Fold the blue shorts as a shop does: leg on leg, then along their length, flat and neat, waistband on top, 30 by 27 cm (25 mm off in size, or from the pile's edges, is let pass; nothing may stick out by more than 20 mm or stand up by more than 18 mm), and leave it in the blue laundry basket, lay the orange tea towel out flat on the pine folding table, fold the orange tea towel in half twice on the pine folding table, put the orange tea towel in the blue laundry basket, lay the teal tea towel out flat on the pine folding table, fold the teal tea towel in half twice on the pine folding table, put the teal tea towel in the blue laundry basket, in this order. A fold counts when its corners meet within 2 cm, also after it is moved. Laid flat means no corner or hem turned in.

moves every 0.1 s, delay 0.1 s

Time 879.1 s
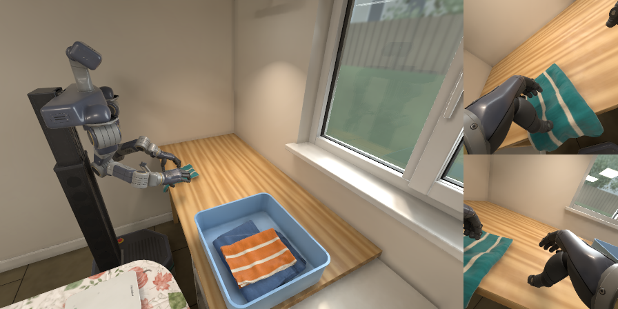C527 R430662483521583551582457538071t515504625i521589625m504590625r487590622l473588610e335640483 L407671527512599498413509451070t515496624i521411626m504411625r488410622l473412610e311656542

hold
hold
hold
hold
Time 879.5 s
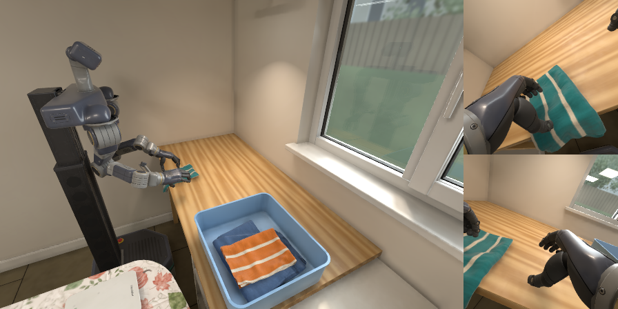C527 R430662483521583551582457538071t515504625i521589625m504590625r487590622l473588610e335640483 L406671527513599498413511451070t515496624i521411626m504411625r488410622l473412610e310655542

hold
B498500500
B489500500
B474500500
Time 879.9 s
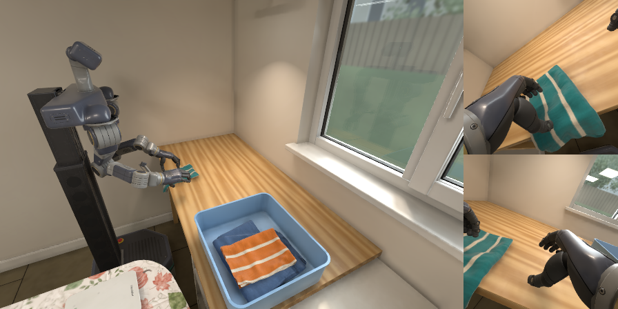C527 R430663482521584551582457538071t515504625i521589625m504590625r487590622l473588610e333640482 L406671527513599498413510451070t515496624i521411626m504411625r488410622l473412610e308655541

R496498498 B462500500
B460500500
B467500500
B482500500
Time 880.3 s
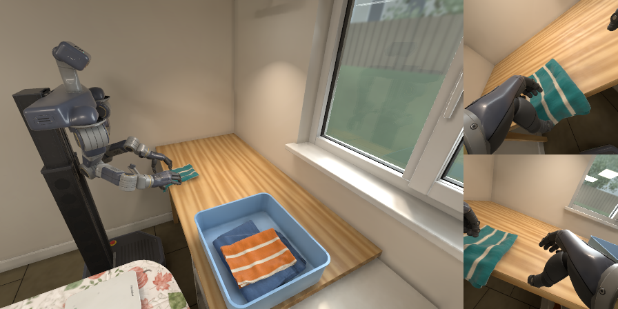C527 R414662475521583551582456537071t515504625i521589625m504590625r487590622l473588610e319640475 L390670520514599498413511451070t515496624i521411626m504411625r488410622l473412610e293655534

hold
hold
hold
hold
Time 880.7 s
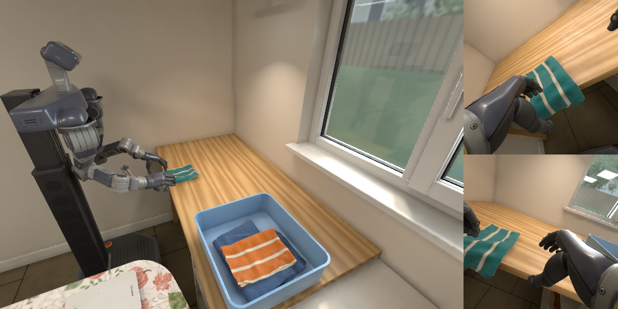C527 R414663475521584551582457538071t515504625i521589625m504590625r487590622l473588610e318640475 L390671520513599498413510451070t515496624i521411626m504411625r488410622l473412610e293656534

hold
hold
hold
hold
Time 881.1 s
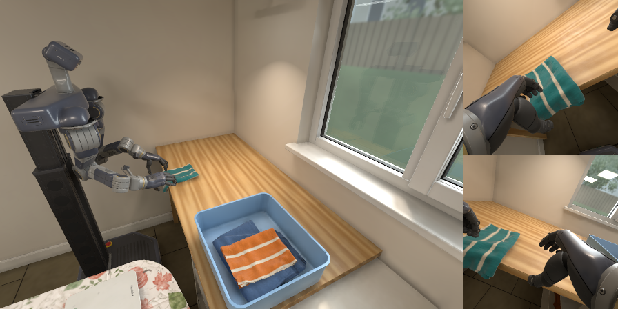C527 R413662475521583551582456537071t515504625i521589625m504590625r487590622l473588610e318640475 L389670519513599498413511451070t515496624i521411626m504411625r488410622l473412610e293655534

hold
hold
hold
Le498499495
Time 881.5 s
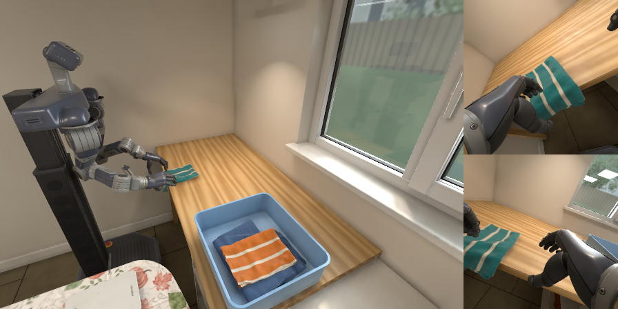C527 R413662475521583551582457538071t515504625i521589625m504590625r487590622l473588610e318640475 L389671519513599498413511451070t515496624i521411626m504411625r488410622l473412610e293655534

hold
R499500501 L499500500500500499500e494498491
R496501505501500499500 L498499502500501496500e482494485
R492502510501500497500 L495498505500502493500e471489481
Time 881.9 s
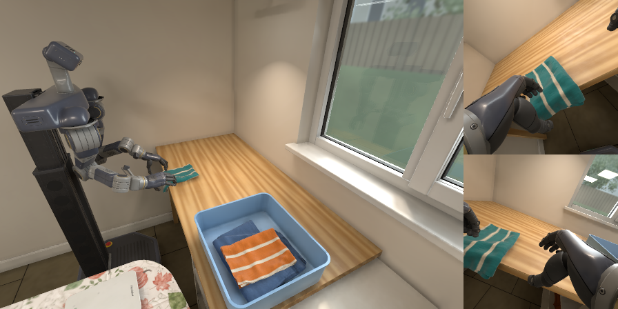C527 R413663475521583551582456537071t515504625i521589625m504590625r487590622l473588610e317639476 L389671519514599498413512451070t515496624i521411626m504411625r488410622l473412610e289654530

R489503513501500496500e489482516 L493498508499503491500e464485481
R488503515502500496500e489479518 L492498509499503489500e463482483
R487504517502500496500e491476520 L492498509500503488500e462479487
R487505517502500496500e493474522 L492499509500503487500e464477489
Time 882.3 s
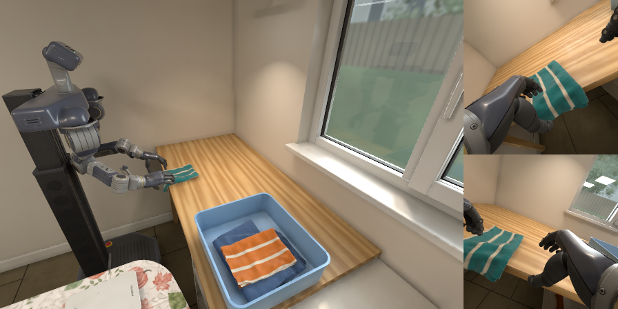C527 R409664482526581553579451536071t515504625i521589625m504590625r487590622l473588610e312630483 L387670523528596496414523455070t515496624i521411626m504411625r488410622l473412610e273647523

R487506518503500495500e492475517 L492499509500503486500e466474489
R486506518503500495500e489478510 L492500508500504485500e470474490
R483506517503500494500e488478507 L492501506501504485500
R482506517503500493500e492478510 L491501505503504485500
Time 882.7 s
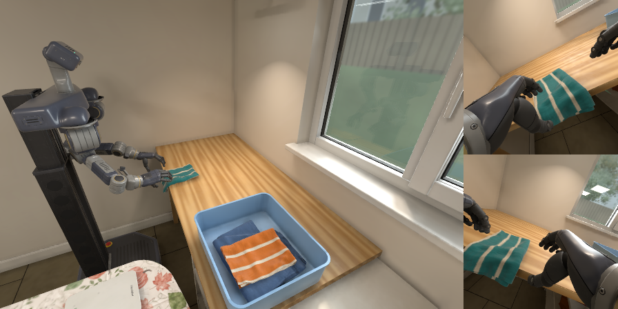C527 R403666490532577556575444534071t515504625i521589625m504590625r487590622l473588610e308619489 L385669527547588493418541459070t515496624i521411626m504411625r488410622l473412610e259636519

R482506517503500493500e494480509 L491501504504504484500
R482506516504500493500e495485505 L491503503504504484500
R484507513504500493500e500490506 L492504502503504485500
R488508511504499492500e503498504 L493505501503504485500
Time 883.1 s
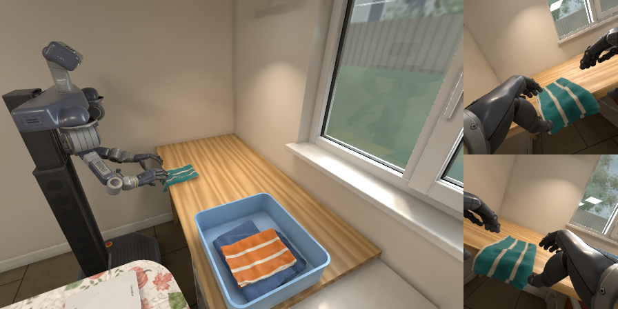C527 R395669498540569560568434531071t515504625i521589625m504590625r487590622l473588610e306612493 L381670529566575494428561467070t515496624i521411626m504411625r488410622l473412610e257627506

R493511507504499492500 L496507501504503486500
R497513503504500491500 L498509500505502487500
R499517500505500490500 L500514499505501488500
R500521499505500490500 L501519500504500489500
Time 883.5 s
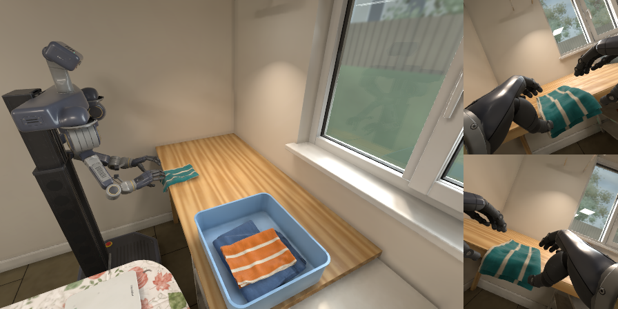C527 R393674501549560563558423527071t515504625i521589625m504590625r487590622l473588610e308618491 L380674530580560495441576474070t515496624i521411626m504411625r488410622l473412610e263629500

R501521499504500492500 L501521500504500491500e520515497
R501518499503500493500 L501519500504500493500
R501510500502500496500 L501511499502500496500
R500503500
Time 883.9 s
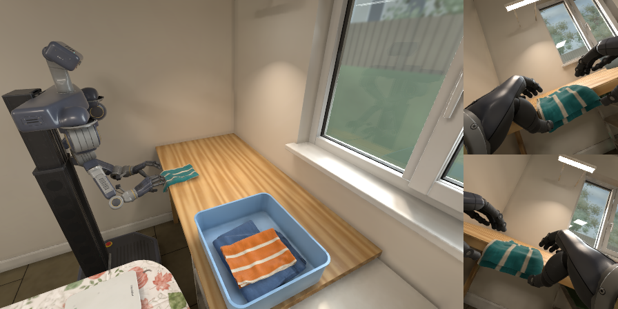C527 R394682500556549566548415522071t515504625i521589625m504590625r487590622l473588610e312626487 L380682530587550499451585478070t515496624i521411626m504411625r488410622l473412610e270634499

hold
hold
hold
hold
hold
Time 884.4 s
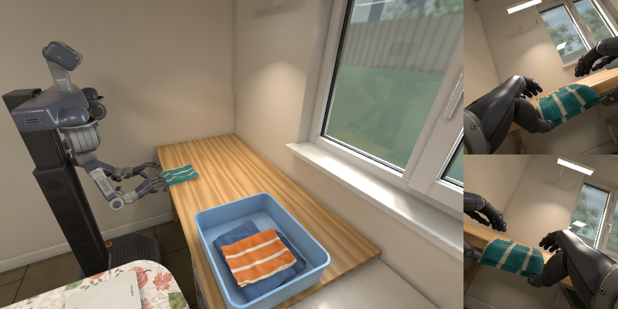C527 R394682501556549567548415522071t515504625i521589625m504590625r487590622l473588610e312626487 L381682530587549499452585478070t515496624i521411626m504411625r488410622l473412610e270634499

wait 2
R501505500501500497500t500491500i500509500m500509500r500510500l500509497 L502504499501500497500t500508500i500492500m500492500r500493500l500491497
R503509500502500495500t500486499i500515499m500515500r500515500l499515494 L503509499502500495500t501513500i500485499m500485500r500486500l499485494e507511508
R504510500503499495500i500513499 L504510500503500495500t501513500e507513512
R504509500503500495500l499509496 L504509500503500495500r500492499l499491496e507512512
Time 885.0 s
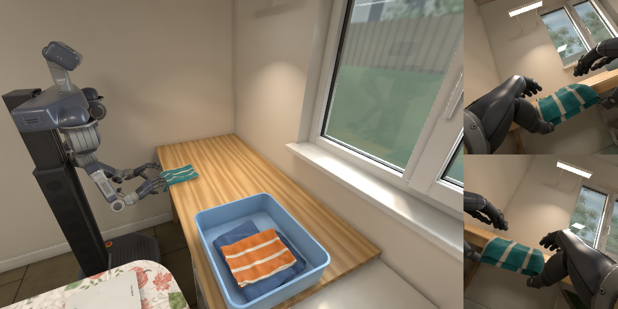C527 R395684501558545568544413520093t515493624i521601625m504601626r487601622l473597606e315630485 L381684529589545500456587479091t515506624i521400625m504400626r488400622l473403606e272638502

R504508500502500495500 L504509501502500495500e509511509
R505508501502500496500 L505508501502500496500
R506507502502500496500 L507507502502500496500
R507507503501500496500 L507506503502500496500
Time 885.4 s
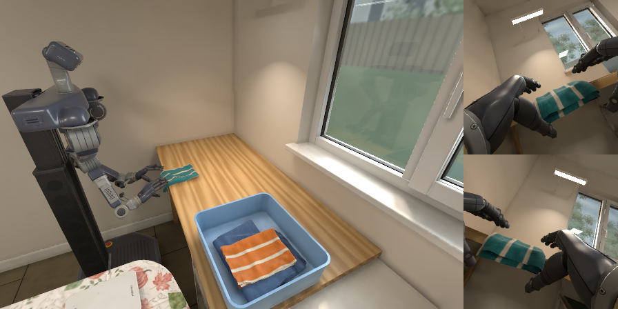C527 R397688501561538569538409517096t515490624i521604625m504604625r487604622l472603603e318635482 L384688530592539501462591483096t516510624i521396625m504396625r487395621l472397603e277642505

R508506503501500497500 L507506504502500497500
R508504504502500497500 L507504504501500497500
R508502504 L508502504501500498500
R509500504501500498500 L510501504501500499500
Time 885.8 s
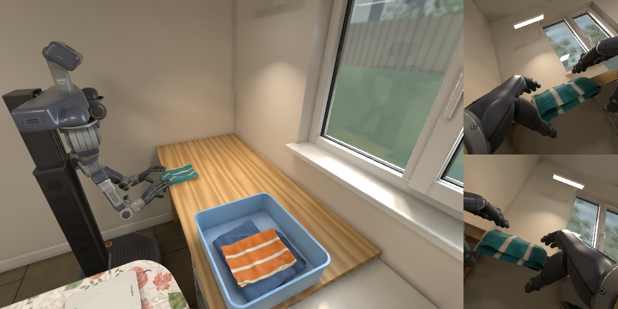C527 R401690503563534570533407515096t515490624i521604625m504604625r487604622l472603603e322639480 L387690532594534502467593485096t516510624i521396625m504396625r487395621l472397603e281646508

R510500505 L510500504
R510499505 L510499505500501499500
R509498504 L510498505
R508498503500500499500 L509498504
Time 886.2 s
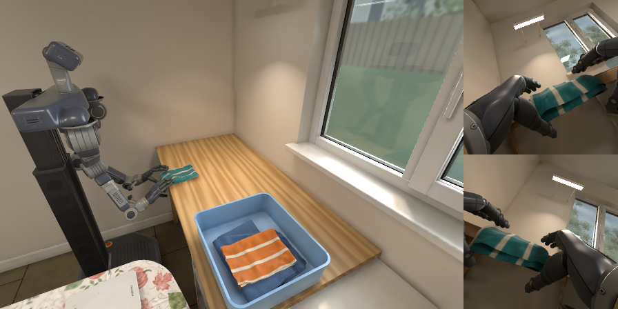C527 R405690505563533570532406514096t515490624i521604625m504604625r487604622l472603603e324640480 L392690534595532502468594485096t516510624i521396625m504396625r487395621l472397603e284648511

R506498502 L505498502
R503497501 L502497501
R500494500 L501494500
R499492500500500501500 L499491499
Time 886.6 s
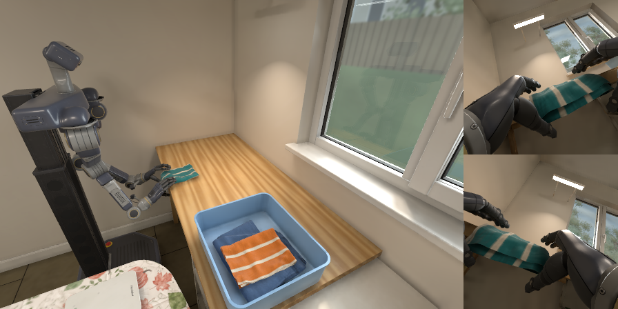C527 R408688506564532570531406514096t515490624i521604625m504604625r487604622l472603603e324640480 L394689535595532502468594485096t516510624i521396625m504396625r487395621l472397603e284649512

R499489500 L499488499
R499488500500500501500 L499488500500499501500
R499492499 L499492500
R500497499
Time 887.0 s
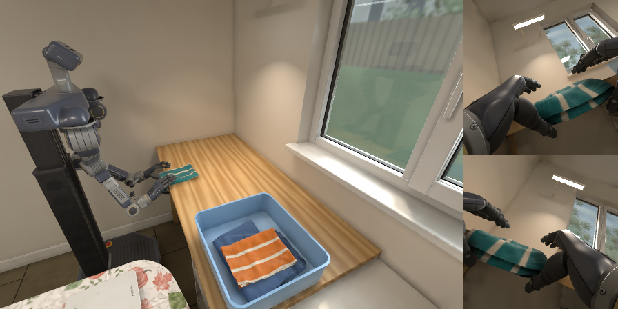C527 R407684506563533570533407515096t515490624i521604625m504604625r487604622l472603603e322637482 L394684535594533502467593485096t516510624i521396625m504396625r487395621l472397603e282647510

hold
hold
R497500498t500507501i500494501m500496500r500496500l500499501 L498500498t499494501i500506501m500504500r500505500l500501501
R495500497t500514501i500485501m500488500r500488500l500493504 L495500497t499486501i500515501m500512500r500513500l501507504
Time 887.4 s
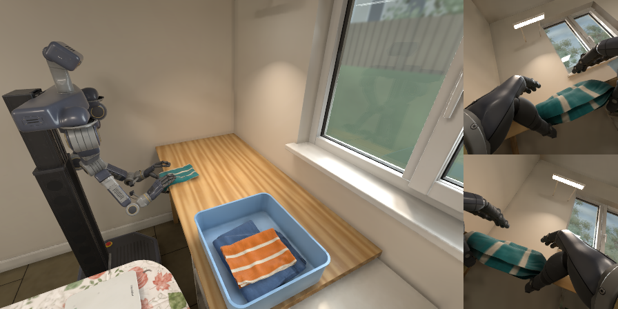C527 R407684506563533570533407515096t515491624i521603625m504604625r487604622l472603603e322637482 L394684535594533502467593485096t515509624i521398625m504397625r487396621l472397603e282647510

R495499498t500514500m500488500r500488500l500492504 L494499497t500487500m500512500r500513500l501508504
R495497498t500511500i500490500m500488500r500488500l501490504 L496497498t500490500i500511500m500512500r500512500l501510504
R495496498499500501500t500502500i500500499m500499500l500493503 L496496498499501501500t500497500i500503500m500505500r500506500l500509503
R496496498t500513500i500493500m500494500r500492500l500492502 L496496498499501502500t500496500i500503500m500505500r500505500l500507502
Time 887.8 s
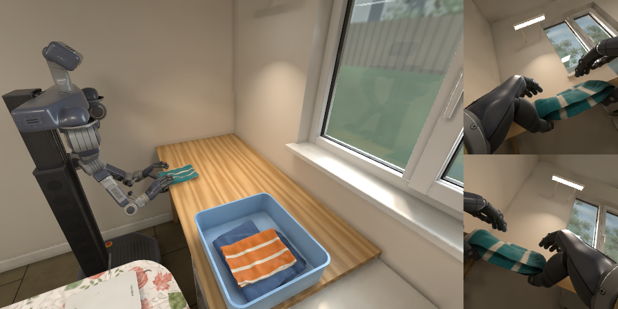C527 R405683505563534570533407515069t515506625i521588626m504590625r487589622l473590609e320636483 L392683534594534502467593485068t515495625i521413626m504411625r488412621l473409608e280645509

R497495498499500502500t500502500i500501500m500499500r500496500l500497500 L496495498499500502500t500496500i500500499m501500500r500505500l500505501
R497494498t500511499i500496500m500496499r500497500 L497495498t500489500i500504500m500502500
R497495498499500502500t500497500i500499500m500497500r500501500l500502500 L497495498499500502500t500499500i500501500m500501500l500503500
R497495498499500502500i500498500 L497494499499500502500t500492499i500506500m500505499r500504500l500504500
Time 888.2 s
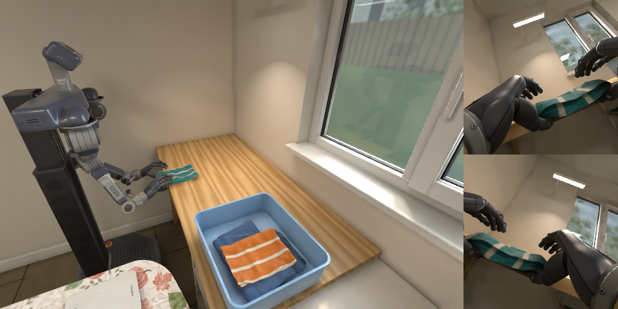C527 R404681504562537569536408517058t515513624i521585625m504587625r487585622l473587609e318634484 L391681533593537501464592483059t515488625i521415625m504413625r488416621l473414609e277643507

R497495499499500503500 L498495499499500503500t500504500i500499500m500502500r500498500l500498500
R498495499498500504500l500501500 L498495498499500504500t500503500e495494493
R499495499498500504500l500500499 L499494499498500504500i500497500
R500495499498500504500 L499494499498500504500
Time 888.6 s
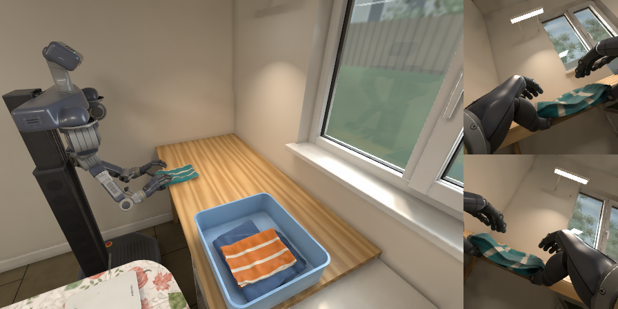C527 R403679504560542568541411519062t515509625i521585626m504585625r487586622l473588610e316631486 L390679533591542500459589481061t515491625i521415625m504415625r488415621l473412609e275641505

R501495499498500504500 L500495500498500504500
R501495500499500504500l500499500 L501496500498500503500
L500498500499500502500
Rl499504499 L500499500
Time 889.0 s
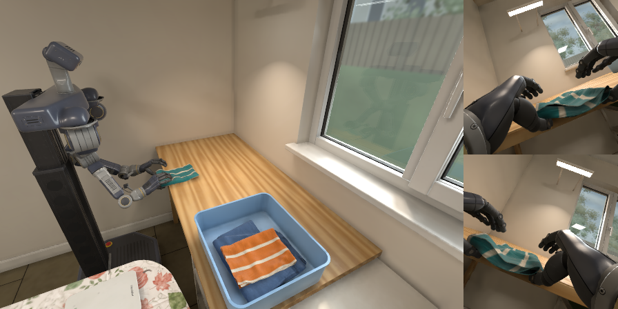C527 R403678504557546568546413521062t515509625i521585626m504585625r487586622l474582611e314628487 L390678533589546499455587479062t515491625i521415625m504415625r488414621l473412609e273640505

hold
hold
R499500500t500503500i500496500m500496500r500496500l499501499 L499499499t500496500i500504500m500504500r500504500l500504500
R498500499t500504500m500495500r500495500l500499499 L497499498t500495500i500505500m500505500r500505500l500505500
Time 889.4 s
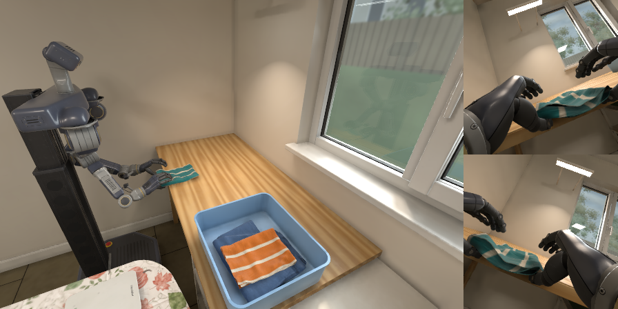C527 R403678504557546568546413520061t515509625i521584626m504585625r487585622l473586610e314628487 L390677533589546499455587479061t515491625i521415625m504415625r488415621l473413609e272639505

R498500499i500496500m500495500r500495500l500500499 L497500498i500505500m500505500r500505500l500505500
R498500499t500504500i500495500m500495500r500495500 L497500498t500496500i500505500m500505500r500505500l500504500
Rt500504500i500495500m500495500r500495500l499503498 L497501498t500496500i500505500m500505500r500505500l500505500
R499501499t500504500i500495500m500495500r500495500l499503498 L497501498t500496500i500505500m500505500r500505500l500505500
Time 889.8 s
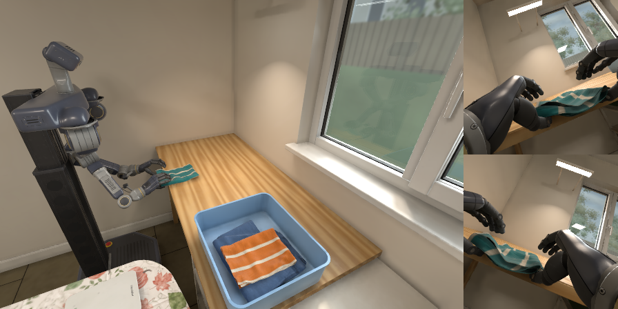C527 R402678504557546568545413520049t515514625i521578626m504578625r487578622l474583611e314628487 L389677532589546499455587479049t515486625i521422625m504422625r488422621l473420609e272639504

R499501499t500504500i500494500m500495500r500495500l499508498 Lt500496500i500505500m500505500r500505500l500505500
R499500499t500504500i500494500m499495500r500495500 L498500499t500496500i500505500m500505500r500505500l500505500
R498499499t500505500i500494500m499495500r500495500 Lt500496500i500505500m500505500r500505500l500505500
Rt500505500i500494500m500495500r500495500 Lt500495500i500505500m500505500r500505500l500505500
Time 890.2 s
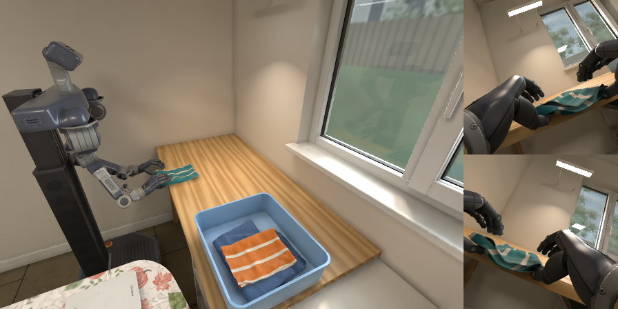C527 R402678504557546568546413520038t515519625i521571626m504572625r487572622l473590609e314628487 L388678532589546499455587479038t515481625i521428625m504428625r488428621l473426609e271638504

R499500499499500501500t500505500i500494500m500495500r500495500 L500499500500500501500t500495500i500505500m500505500r500505500l500505500
Rt500505500i500494500m500495500r500495500 Lt500495500i500505500m500505500r500505500l500505500
R500499499499500502500t500505500i500494500m500495500r500495500 L499499499499500502500t500495500i500505500m500505500r500505500l500505500
R500499499499500503500t499505500i500494500m500495500r500495500 L499499499498500503500t500495500i500505500m500505500r500505500l500505500
